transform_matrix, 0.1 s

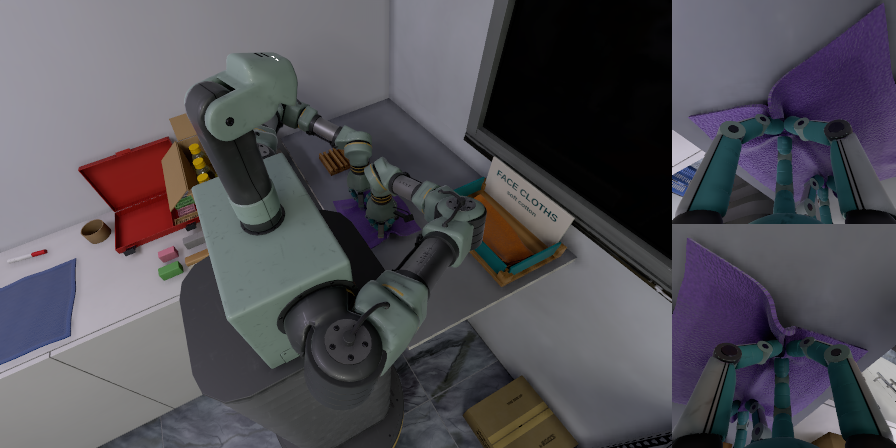R 346 210 13, 0 1 -100, -100 4 0, 8, tips 0 -11 142, 9 6 142, -13 4 143. L 353 346 13, 0 -2 -100, 100 -5 0, 7, tips 0 9 142, 6 -5 141, -15 -7 144. Base. Camera 20 -358 851, 19 61 -77, 90 -43 -12
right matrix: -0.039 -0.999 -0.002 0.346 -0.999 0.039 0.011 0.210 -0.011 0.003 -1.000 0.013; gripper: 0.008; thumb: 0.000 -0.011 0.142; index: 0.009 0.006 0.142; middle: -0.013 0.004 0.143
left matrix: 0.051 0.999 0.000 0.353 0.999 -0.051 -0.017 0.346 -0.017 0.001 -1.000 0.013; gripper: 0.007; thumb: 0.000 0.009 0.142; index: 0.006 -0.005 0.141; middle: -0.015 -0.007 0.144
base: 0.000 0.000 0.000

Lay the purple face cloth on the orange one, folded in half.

right matrix: -0.039 -0.999 -0.004 0.349 -0.999 0.039 -0.007 0.206 0.008 0.004 -1.000 0.012; gripper: 0.000; thumb: 0.000 0.001 0.136; index: -0.007 -0.004 0.132; middle: 0.008 -0.004 0.131
left matrix: 0.043 0.999 0.001 0.354 0.999 -0.043 0.008 0.352 0.008 0.001 -1.000 0.011; gripper: 0.000; thumb: 0.000 -0.003 0.136; index: -0.007 0.004 0.132; middle: 0.008 0.005 0.130
